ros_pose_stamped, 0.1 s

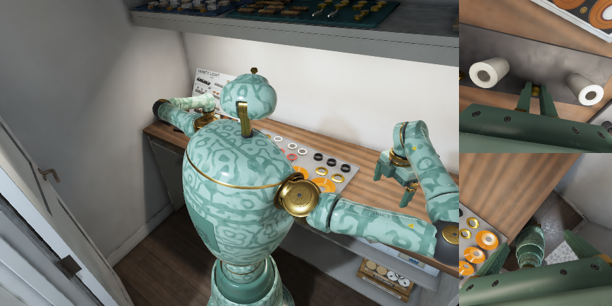R 370 -336 1087, -2 0 -100, -39 -92 1, 110. L 296 612 874, -1 -1 -100, 41 -91 1, 17. Base. Camera -338 -549 1772, 42 66 -63, 79 -60 -10
right_pose: {position: {x: 0.3700, y: -0.3357, z: 1.0875}, orientation: {x: 0.980, y: -0.200, z: -0.009, w: 0.003}}
right_gripper: {position: 0.1100}
left_pose: {position: {x: 0.2958, y: 0.6121, z: 0.8742}, orientation: {x: 0.977, y: 0.212, z: -0.004, w: 0.006}}
left_gripper: {position: 0.0169}
base: {forward: 0.0000, left: 0.0000, turn_left: 0.000}

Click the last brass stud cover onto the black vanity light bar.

left_pose: {position: {x: 0.2961, y: 0.6122, z: 0.8738}, orientation: {x: 0.977, y: 0.212, z: -0.004, w: 0.006}}
left_gripper: {position: 0.0299}
base: {forward: 0.0000, left: -0.0002, turn_left: 0.000}
